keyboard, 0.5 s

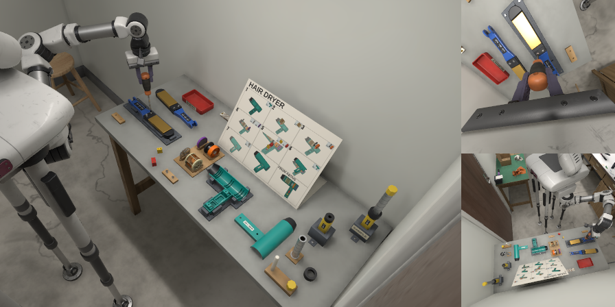R -277 809 1077, 0 100 1, -92 0 -39, 31. Base. Camera 1021, 5 75 66, 100 -7 0

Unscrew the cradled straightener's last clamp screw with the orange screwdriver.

> d2 w1 q62 x10
